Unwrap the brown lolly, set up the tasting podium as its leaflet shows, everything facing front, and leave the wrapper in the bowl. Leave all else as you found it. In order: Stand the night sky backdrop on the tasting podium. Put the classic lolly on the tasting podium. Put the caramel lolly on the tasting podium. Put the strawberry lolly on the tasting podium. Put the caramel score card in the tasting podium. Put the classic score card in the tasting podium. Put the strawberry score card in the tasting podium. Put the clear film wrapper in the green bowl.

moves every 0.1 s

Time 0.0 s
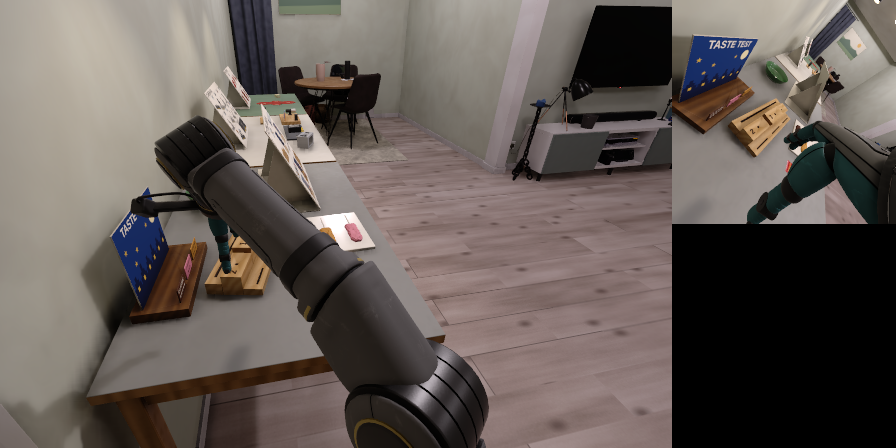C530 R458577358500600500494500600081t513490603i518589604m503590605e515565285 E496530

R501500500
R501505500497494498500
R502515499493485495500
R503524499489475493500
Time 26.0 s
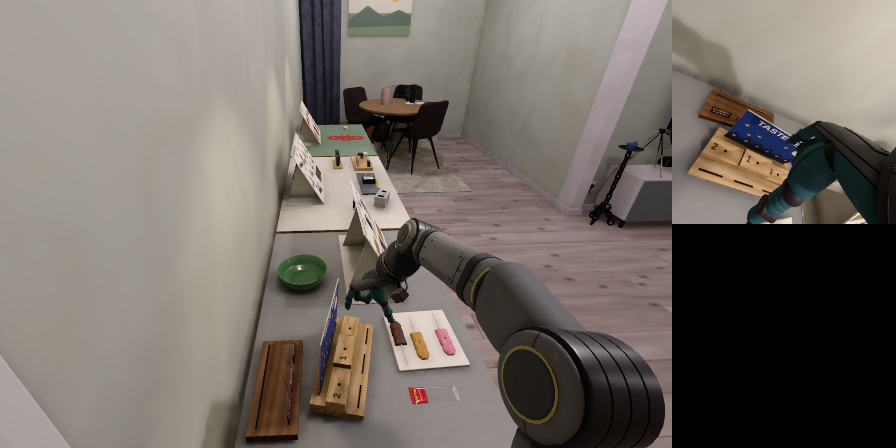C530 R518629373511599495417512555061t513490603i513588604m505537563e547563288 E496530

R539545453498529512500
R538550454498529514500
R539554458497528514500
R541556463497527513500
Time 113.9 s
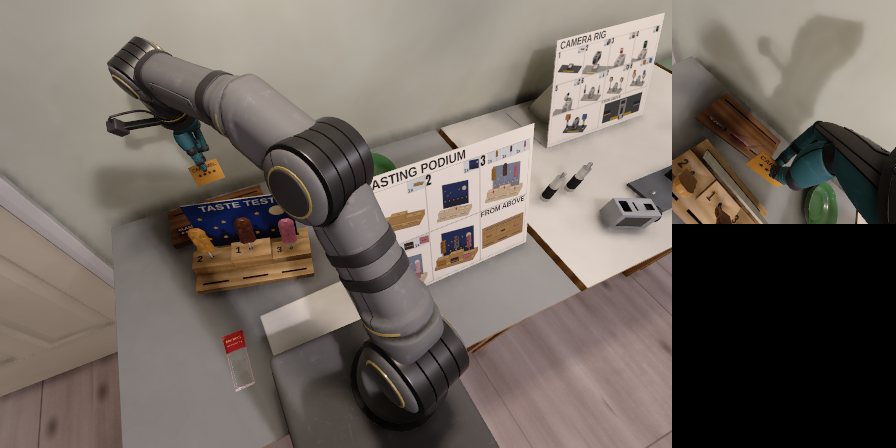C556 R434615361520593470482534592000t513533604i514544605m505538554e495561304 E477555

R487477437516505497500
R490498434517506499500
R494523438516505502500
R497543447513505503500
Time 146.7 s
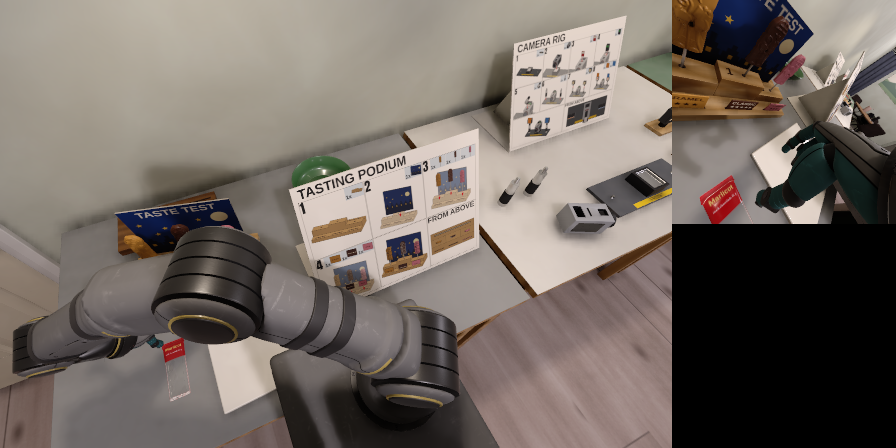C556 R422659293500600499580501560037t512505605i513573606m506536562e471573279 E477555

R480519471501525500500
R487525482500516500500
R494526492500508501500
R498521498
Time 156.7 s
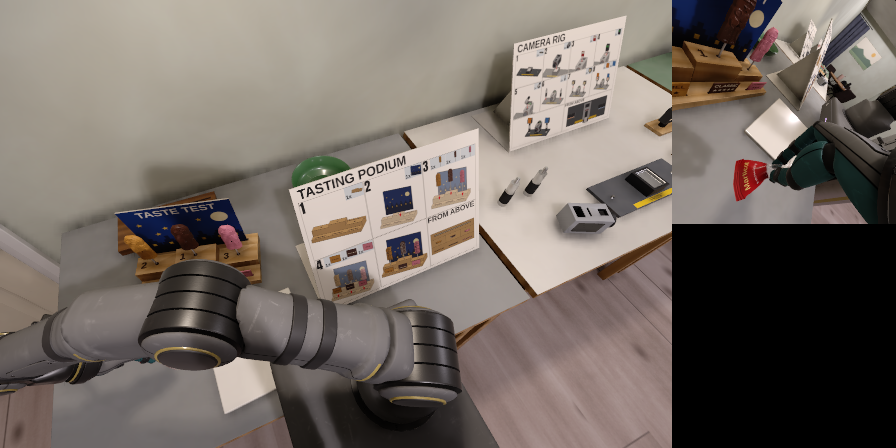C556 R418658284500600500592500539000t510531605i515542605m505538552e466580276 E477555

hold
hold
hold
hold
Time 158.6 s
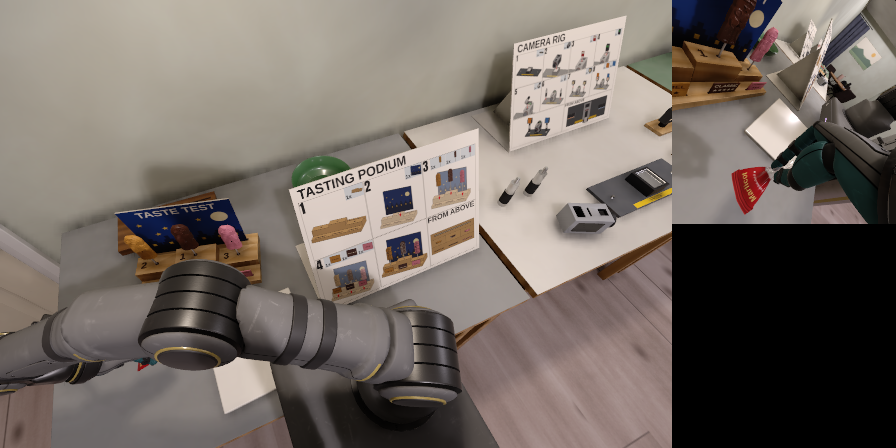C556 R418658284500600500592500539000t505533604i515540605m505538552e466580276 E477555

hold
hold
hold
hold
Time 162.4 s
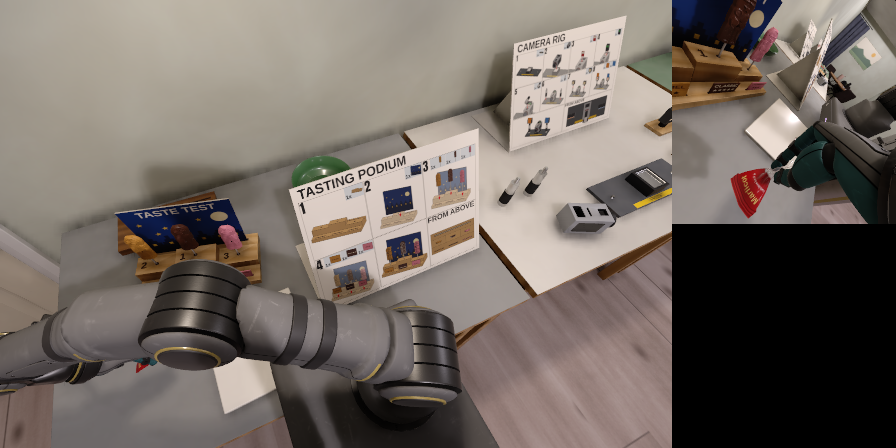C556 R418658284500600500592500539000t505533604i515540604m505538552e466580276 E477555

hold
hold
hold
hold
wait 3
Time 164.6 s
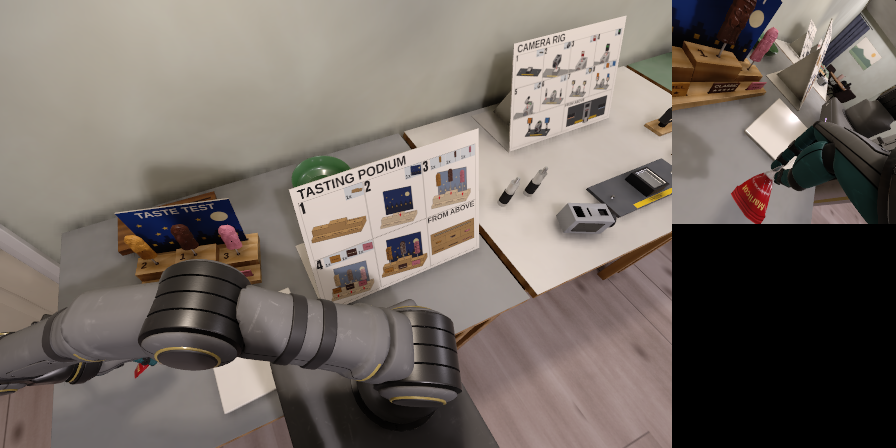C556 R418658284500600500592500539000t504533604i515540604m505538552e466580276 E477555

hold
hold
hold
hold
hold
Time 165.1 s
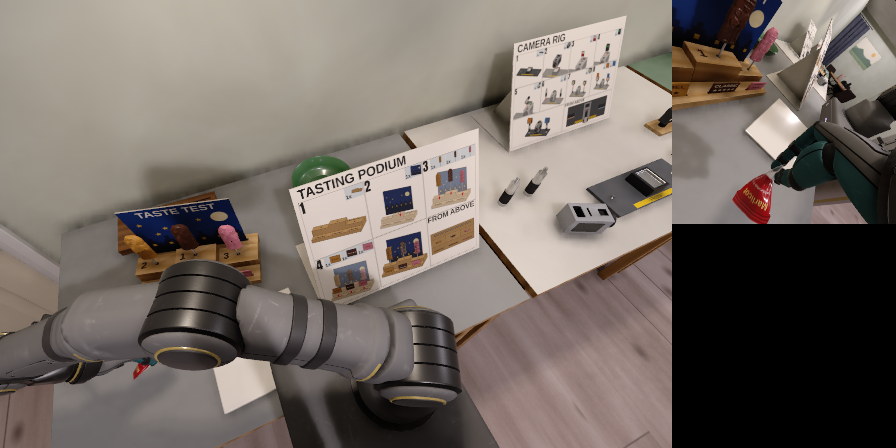C556 R418658284500600500592500539000t504533604i515540604m505538552e466580276 E477555

hold
hold
hold
hold
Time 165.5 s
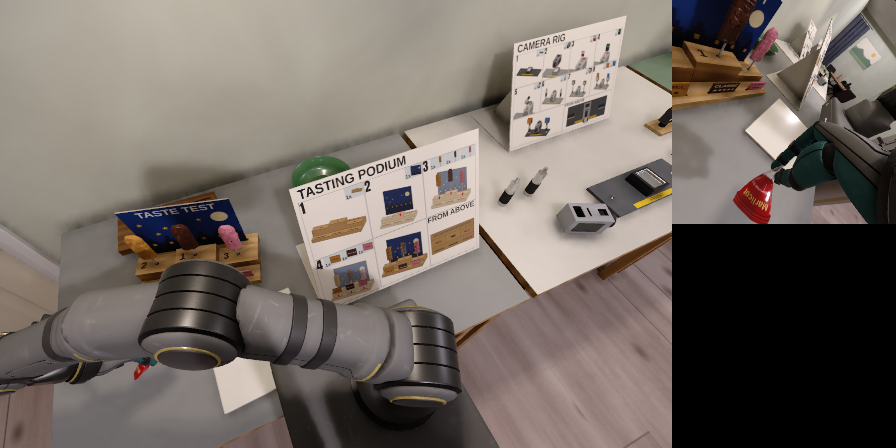C556 R418658284500600500592500539000t504533604i515539604m505538552e466580276 E477555

hold
hold
hold
hold
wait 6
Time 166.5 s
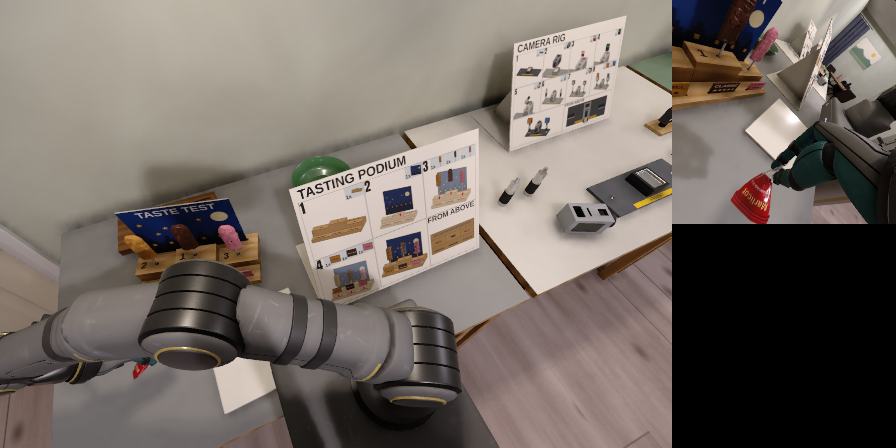C556 R418658284500600500592500539000t505532604i515540605m505538552e466580276 E477555

hold
hold
hold
hold
hold
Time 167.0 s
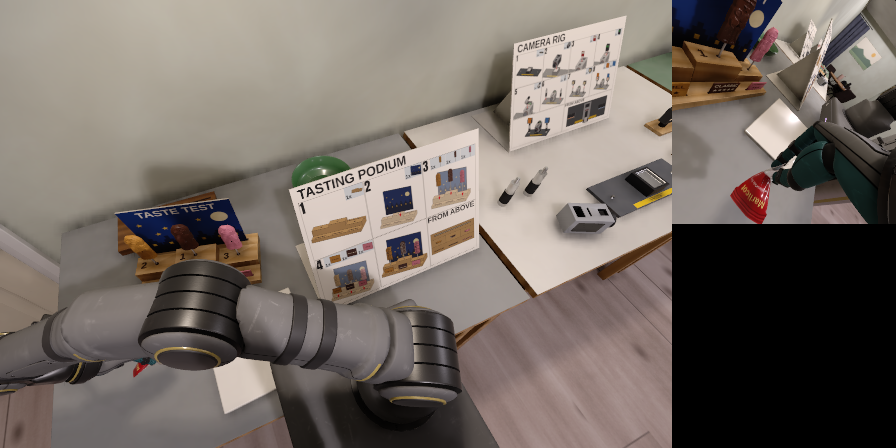C556 R418658284500600500592500539000t506531604i515541605m505538552e466580276 E477555

hold
hold
hold
hold
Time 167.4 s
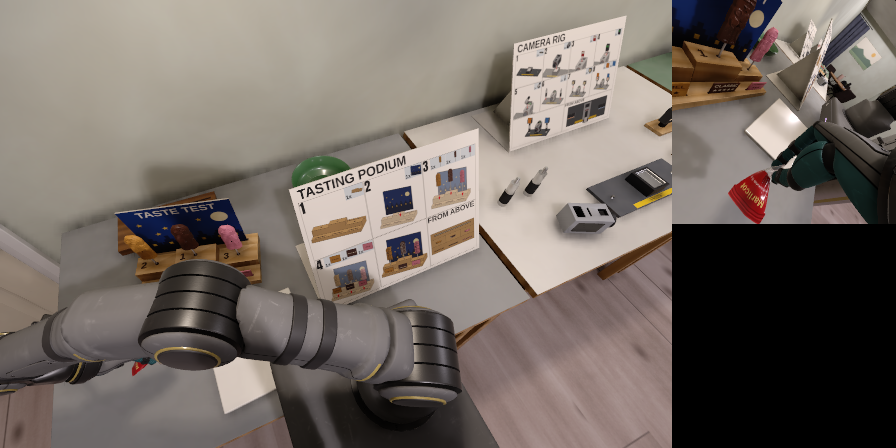C556 R418658284500600500592500539000t507531605i515542605m505538552e466580276 E477555

hold
hold
hold
hold
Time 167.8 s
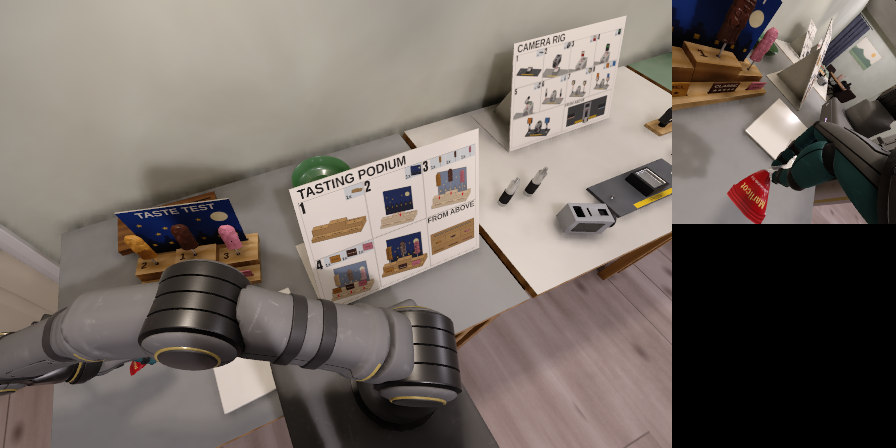C556 R418658284500600500592500539000t507532604i515542605m505538552e466580276 E477555

hold
hold
hold
hold
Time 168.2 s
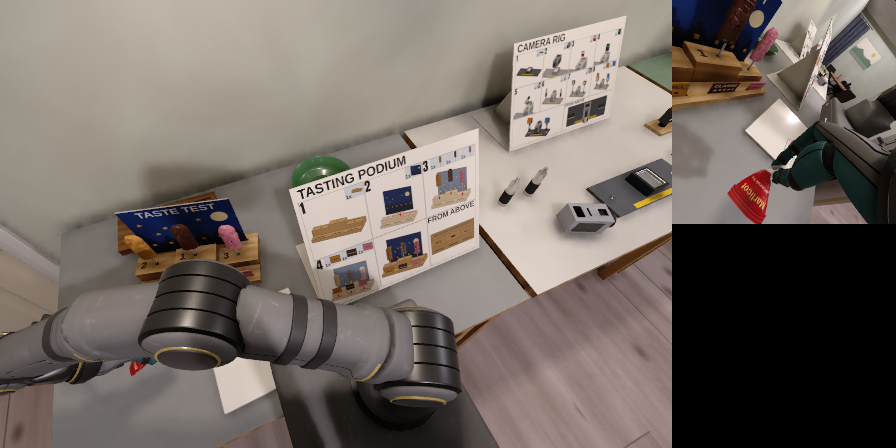C556 R418658284500600500592500539000t507532604i515542605m505538552e466580276 E477555

hold
hold
hold
hold
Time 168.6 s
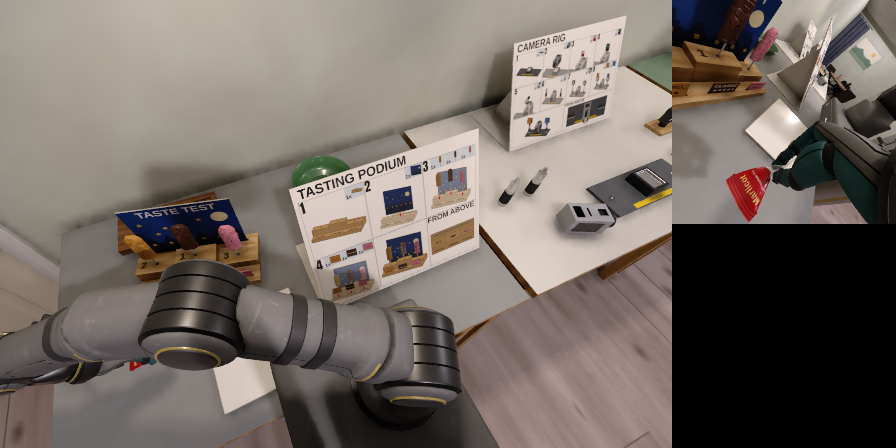C556 R418658284500600500592500539000t507532604i515542605m505538552e466580276 E477555

hold
hold
R502497503
R508484514500500501500
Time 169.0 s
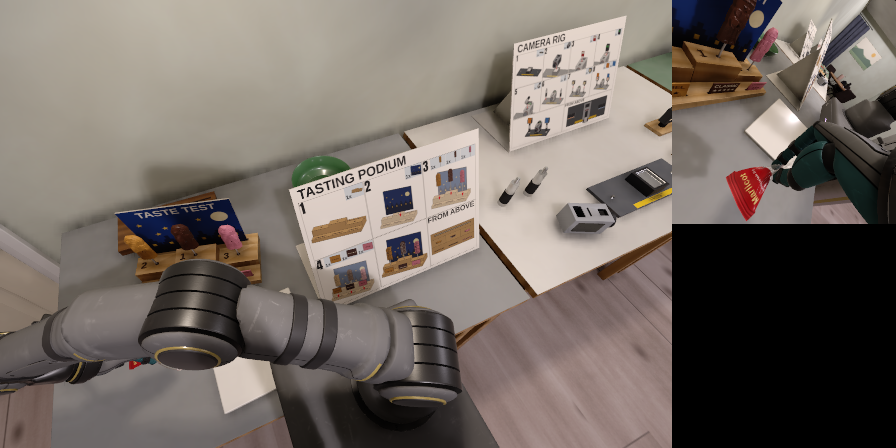C556 R418658284500600500592500539000t506532604i515542605m505538552e467580276 E477555

R516469528499501502500e519471515
R524454540499501503500e530460519
R528446546498501503500
R530443549
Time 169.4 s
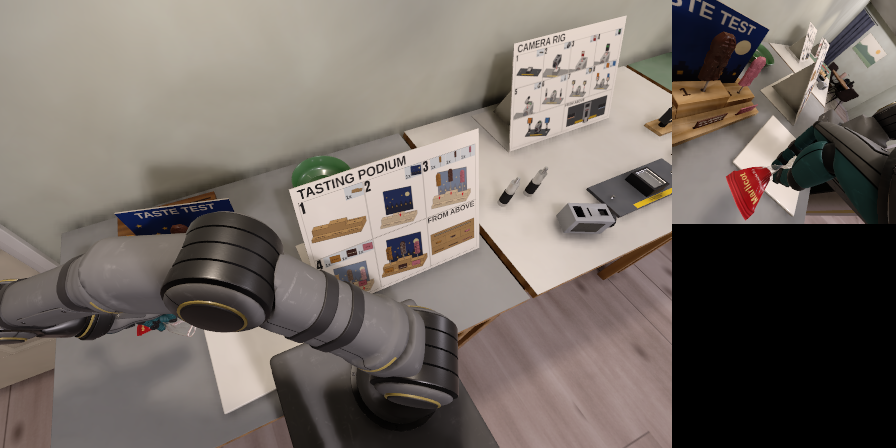C556 R425642297496600498592504539000t506532604i515542605m505538552e475568281 E477555

R530441550499501502500
R531442550499501501500
R530442550499501502500
R531448551
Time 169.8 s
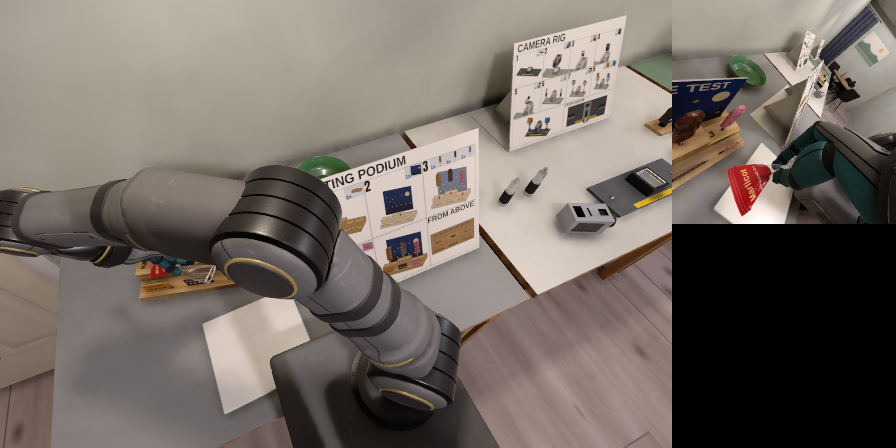C556 R436622314494600497592507538000t507532604i515542605m505538552e488557284 E477555

R532457553500501502500
R534478556
R536497560500501501500
R537516563500500501500
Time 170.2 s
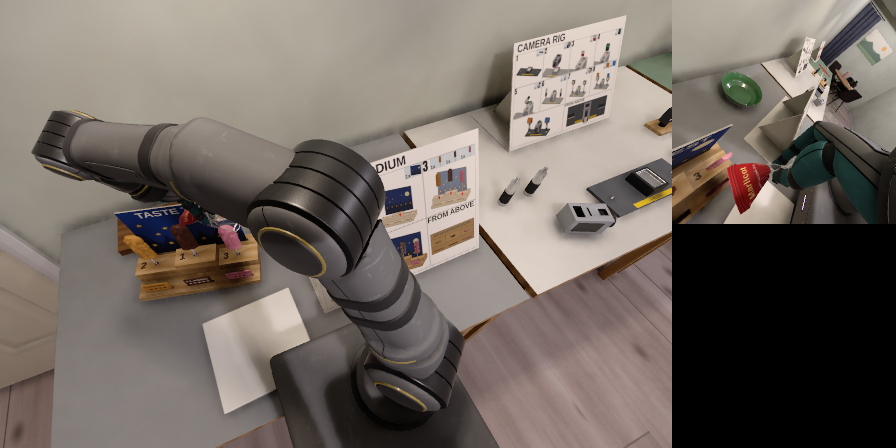C556 R447615333492600497593508537000t507532604i515542605m505538552e496553287 E477555

R538524564
R539529565
R539530564501500500500
R539532564502500500500
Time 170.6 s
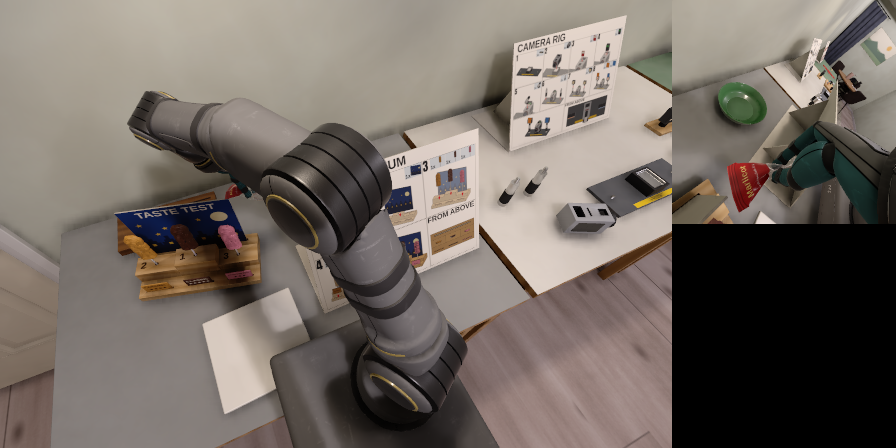C556 R460625355492600497593509537000t507532604i515542605m505538552e497555293 E477555

R538534564502500499500
R537537563502499498500
R536539562502499497500
R536540561502499497500
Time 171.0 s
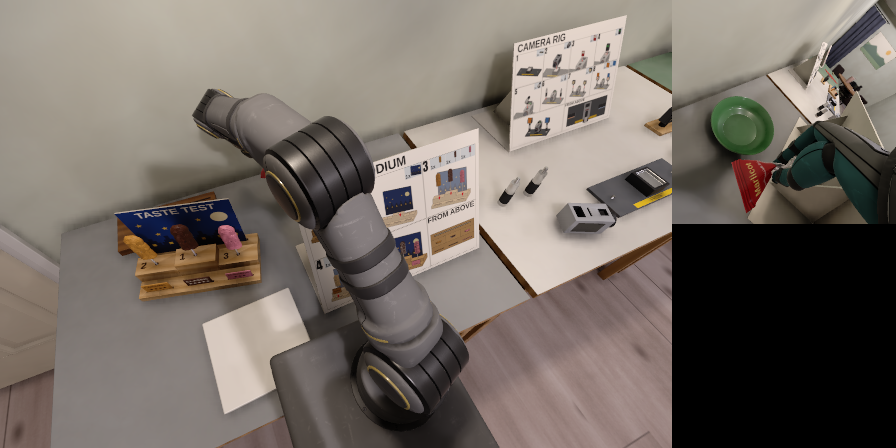C556 R473638376494600498593506537000t507532604i515542605m505538552e495561304 E477555

R536540560502499497500
R535540559502499497500
R533538556501499496500
R527531545501499497500
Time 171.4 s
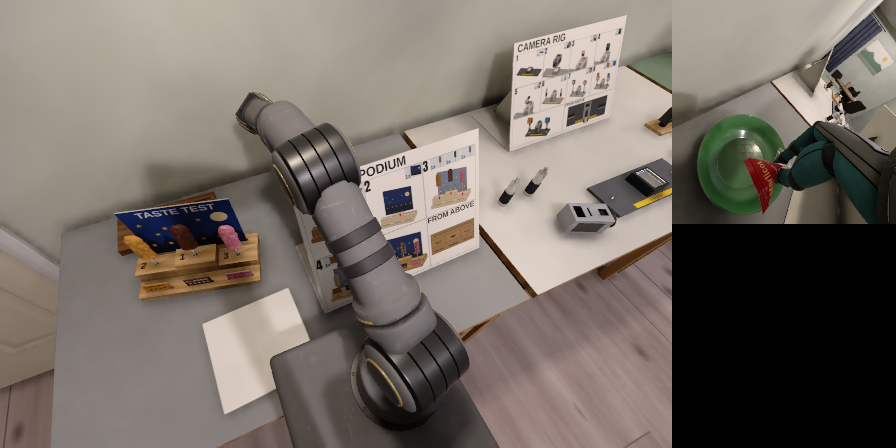C556 R485651396499600499592501538000t506532604i515541605m505538552e494573317 E477555

R520522533501499498500
R510512518
hold
hold
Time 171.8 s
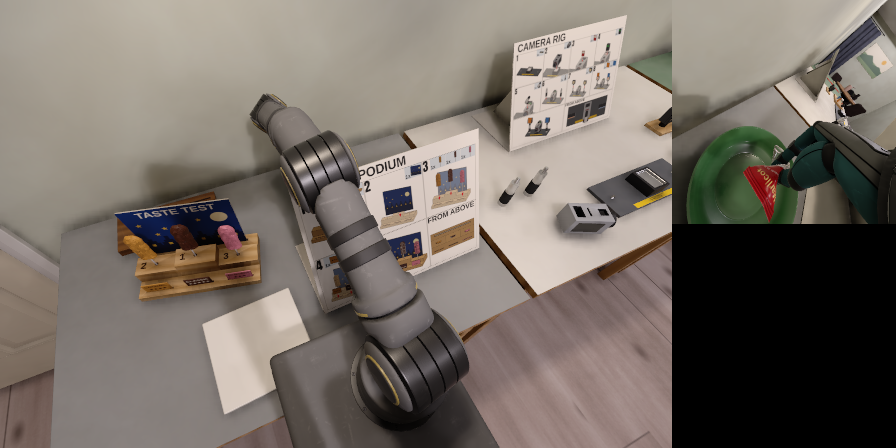C556 R489655403500600499592500539000t505532604i515540604m505538552e494580322 E477555

hold
hold
R501500500
hold
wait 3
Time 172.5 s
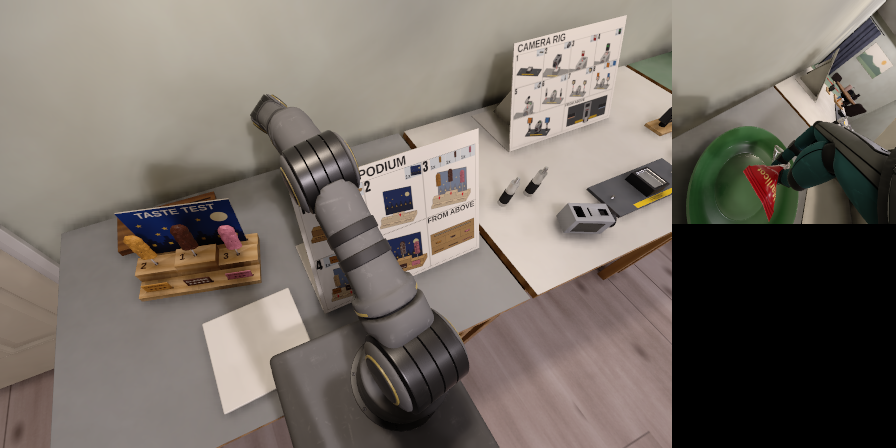C556 R489656403500600500592500539000t505532604i515540604m505538552e494580322 E477555

hold
hold
hold
hold
R502513500
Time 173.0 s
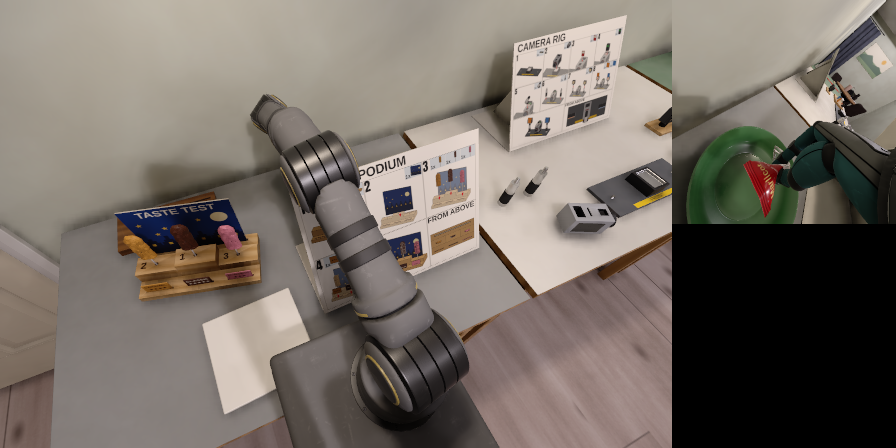C556 R489656403500600500592500539000t505532604i515540605m505538552e494580322 E477555

R503526500
R504536500
R503535501
R502532500501499500500
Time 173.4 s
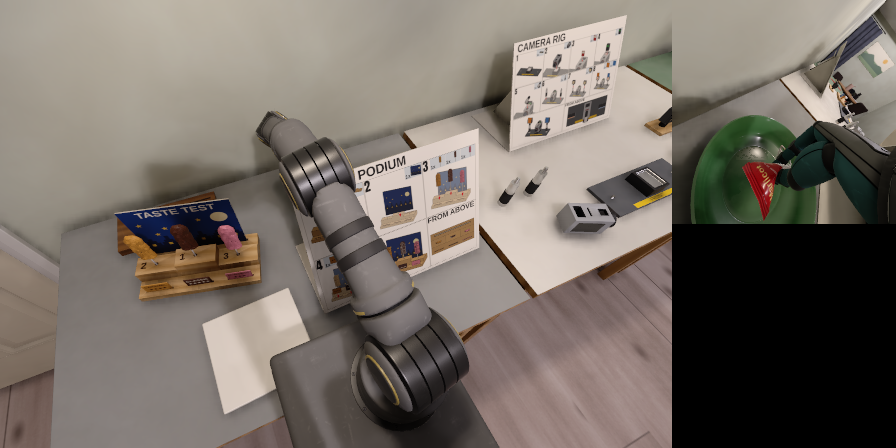C556 R490667403500600499592500539000t506531604i515541605m505538552e493585324 E477555

R501528500
R500522500
R500515500500500500500
R500509500
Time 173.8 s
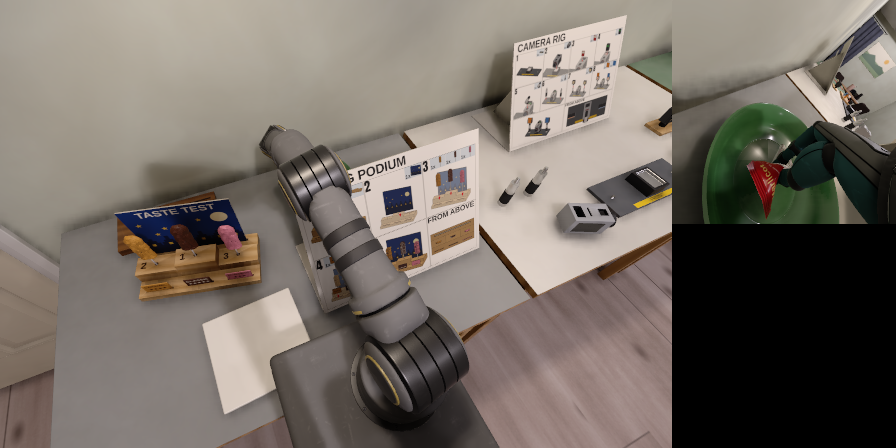C556 R490674403501600500592500539000t507531605i515541605m505538552e492589326 E477555

hold
hold
hold
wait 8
Ri501488495
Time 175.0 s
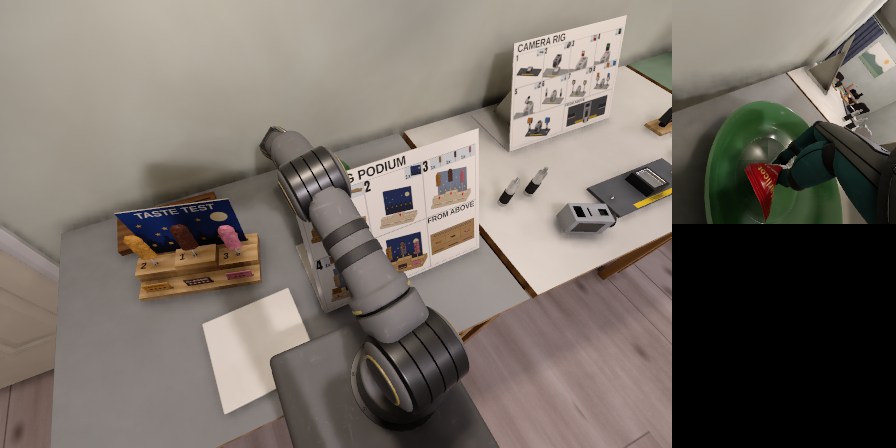C556 R490675403500600500592500539000t507531605i515541605m505538552e492590326 E477555

Rt506508498i500495498m500499502
Rt506494500i498510501m500500505
Rt506484500i497522501m500499508
Rt505482500i498522500m500500506
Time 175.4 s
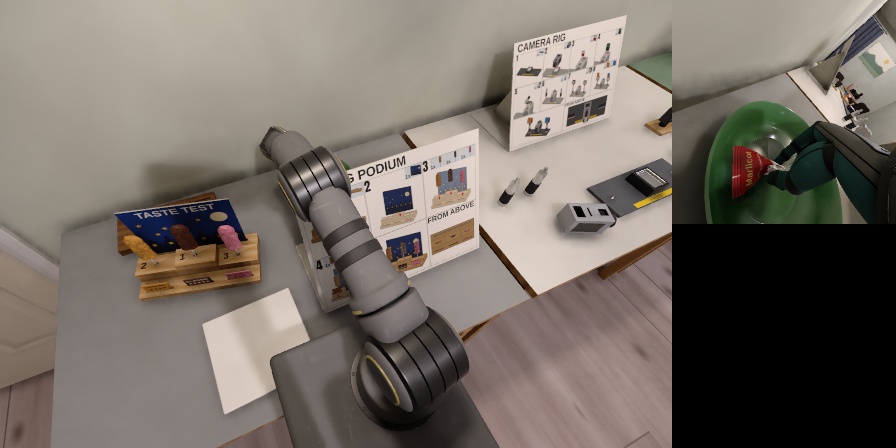C556 R490675403500600500592500539003t512527605i514549606m505537557e492590326 E477555

Rt501486500i498517500m500500505
Rt500494499i499507499m500500502
Rt500498500m500499502
hold
hold
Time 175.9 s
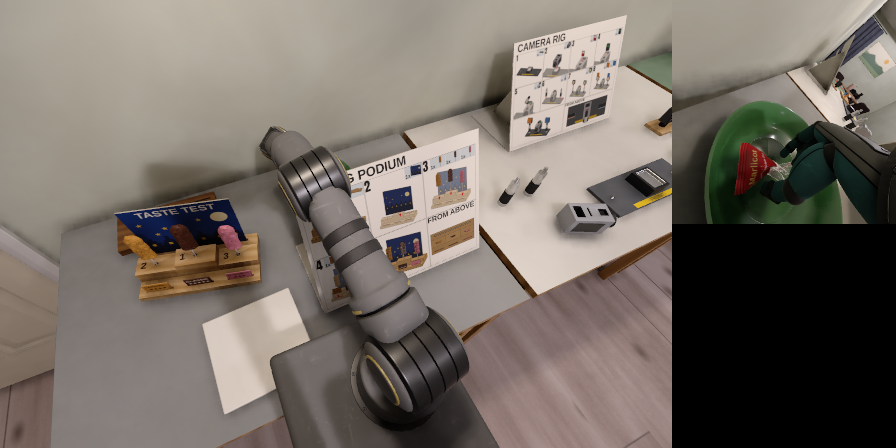C556 R490675403500600500592500539024t513514605i512564605m505536562e492590326 E477555

R501499500
R501493500e504495500
R501485500
R501471500
R500459500
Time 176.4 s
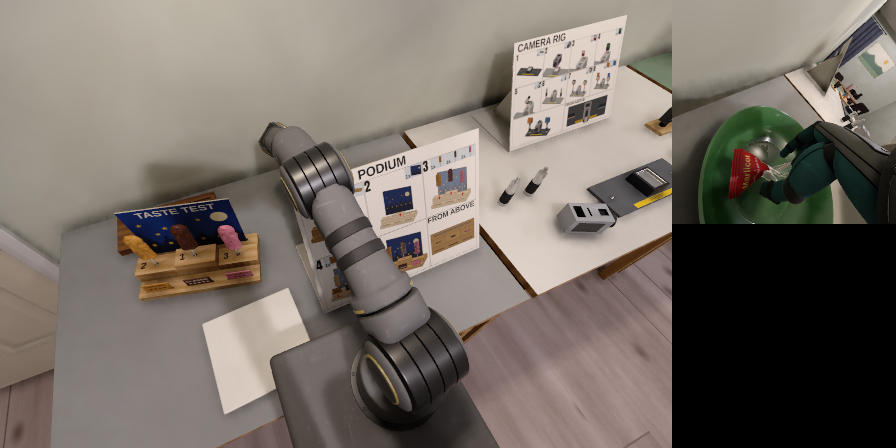C556 R490671403500600500592500539024t513513605i512565605m505536562e493587325 E477555

R500450500
R500446500
R501450500
R501458499
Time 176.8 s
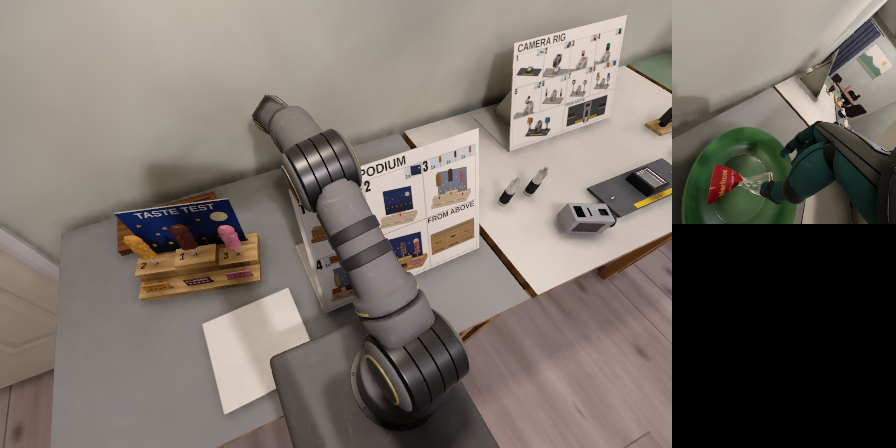C556 R490653403500600500592500539024t513514605i512565605m505536562e495578322 E477555

R505467491
R509472481
R513473471
R514472467
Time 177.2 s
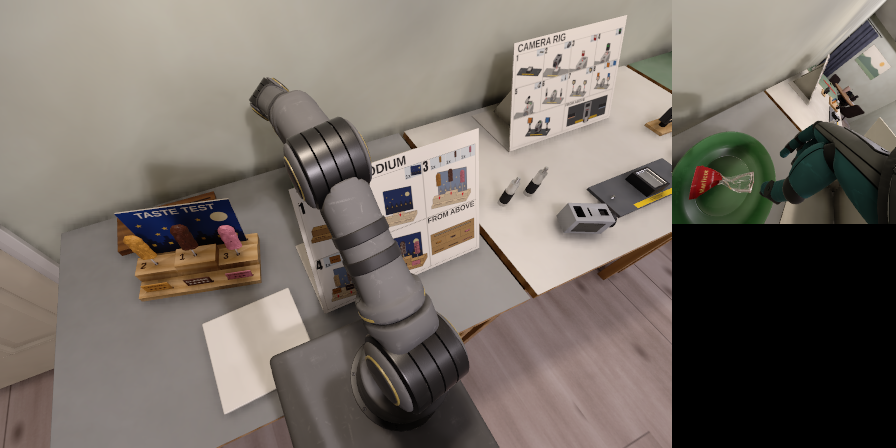C556 R492643397500600500592500539024t513514605i512565605m505536562e497569316 E477555

R512476471
R510482479
R506490488
hold
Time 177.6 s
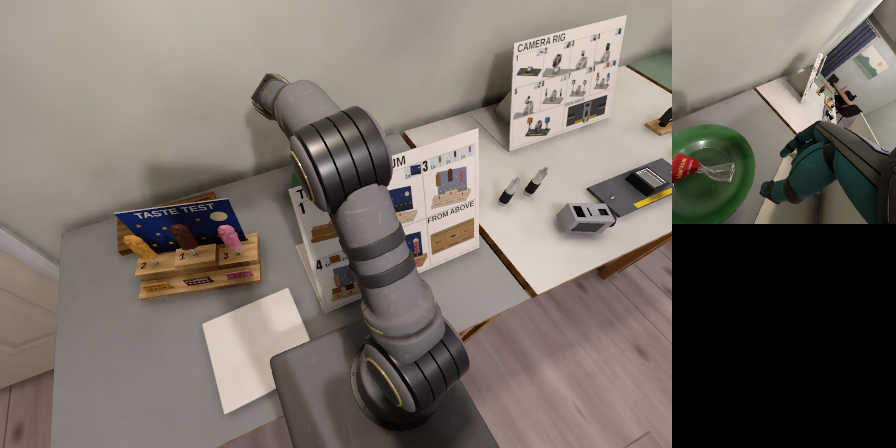C556 R496636389500600500592500539024t513514605i512565605m505536562e501561308 E477555

hold
hold
hold
hold
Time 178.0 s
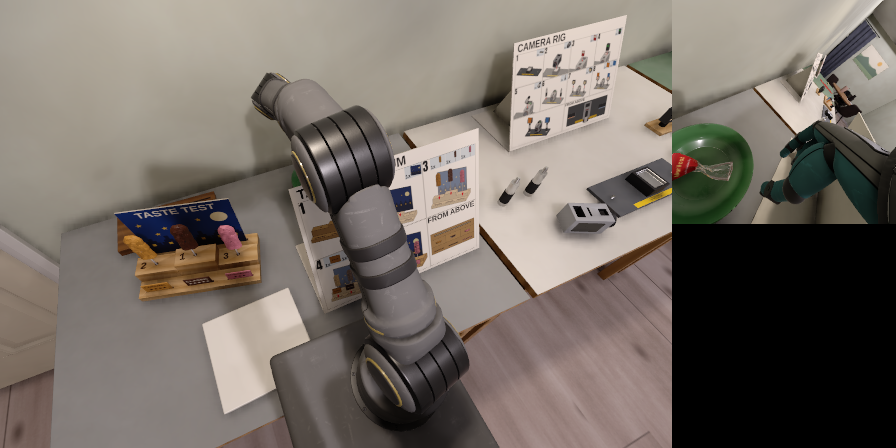C556 R496635389500600500592500539024t513514605i512565605m505536562e501561308 E477555

hold
hold
hold
hold
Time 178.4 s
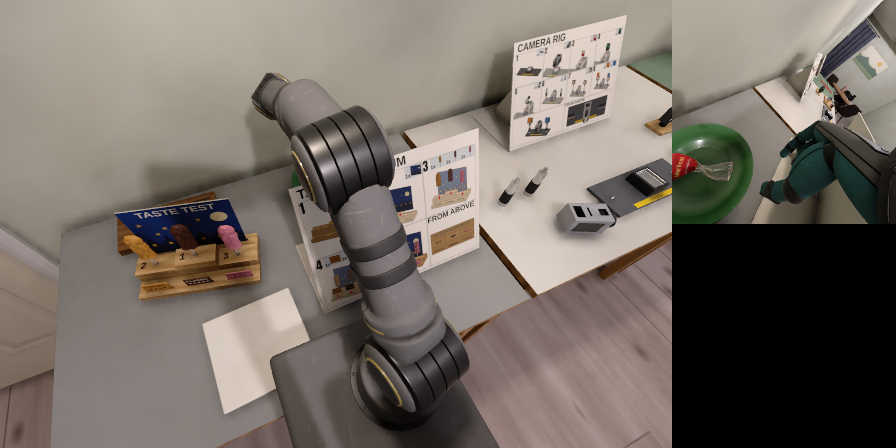C556 R496635389500600500592500539024t513514605i512565605m505536562e501561308 E477555

done
